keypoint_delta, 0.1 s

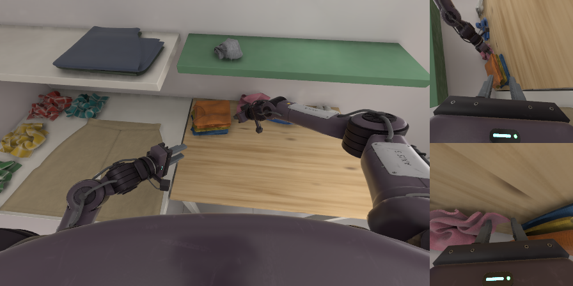R 132 646 577, -29 76 58, -84 8 -53, 41. L -121 503 275, 57 50 65, -33 86 -38, 35. Base. Head 0 58. Camera 666, 0 85 53, 100 0 0

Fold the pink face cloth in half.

R500502499496501498504500503 L500500500 B500500500
